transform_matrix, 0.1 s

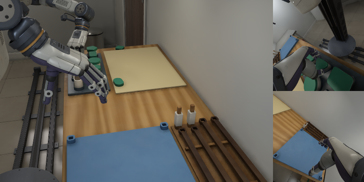R 371 -414 273, 0 0 -100, 100 0 0, 96, tips 15 -12 123, 21 106 124, 4 106 125, -13 107 122, -28 104 102. L 368 243 68, 1 0 -100, 50 87 0, 40, tips 15 -20 124, 24 -75 125, 6 -75 125, -10 -43 56, -22 -42 51. Base. Camera 397 -931 582, 18 84 -51, 98 -21 -1
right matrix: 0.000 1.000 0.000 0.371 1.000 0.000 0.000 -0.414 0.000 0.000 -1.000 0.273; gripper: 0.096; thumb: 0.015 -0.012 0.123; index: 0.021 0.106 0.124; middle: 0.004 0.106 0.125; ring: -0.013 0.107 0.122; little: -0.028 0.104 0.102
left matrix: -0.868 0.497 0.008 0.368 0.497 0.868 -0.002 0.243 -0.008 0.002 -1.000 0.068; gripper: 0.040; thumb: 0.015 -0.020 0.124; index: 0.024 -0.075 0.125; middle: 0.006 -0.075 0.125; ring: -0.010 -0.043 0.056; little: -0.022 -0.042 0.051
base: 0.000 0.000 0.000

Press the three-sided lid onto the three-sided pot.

left matrix: -0.868 0.497 0.008 0.368 0.497 0.868 -0.003 0.243 -0.009 0.001 -1.000 0.061; gripper: 0.025; thumb: 0.020 -0.060 0.108; index: 0.021 -0.053 0.119; middle: 0.006 -0.054 0.118; ring: -0.011 -0.043 0.056
